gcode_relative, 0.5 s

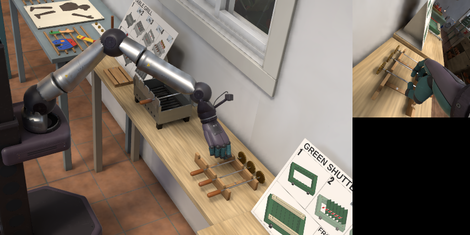R 563 -458 71, 12 0 -99, 0 -100 0, 7, tips 18 31 106, 18 63 108, 6 44 74, -10 40 66, -22 39 59. Base. Camera -275 -1458 1171, 43 68 -59, 87 -48 8

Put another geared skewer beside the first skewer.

G91 G1 X-0.1 Y-0.5 Z-0.5 A0.0 B0.0 C0.0 S6.8
